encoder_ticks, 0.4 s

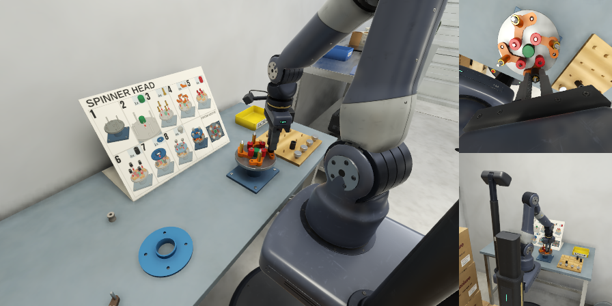R joints 24 14 122 0 44 -70, 311 -109 922, 0 0 -100, 72 -70 0, 18. Torso joints 492. Base. Camera 43 424 1314, 51 -62 -60, -76 -65 3
2317,2209,3432,2048,2549,1257,18,492,0,0,2048

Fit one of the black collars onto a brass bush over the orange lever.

2315,2209,3432,2047,2548,1258,33,492,0,0,2048
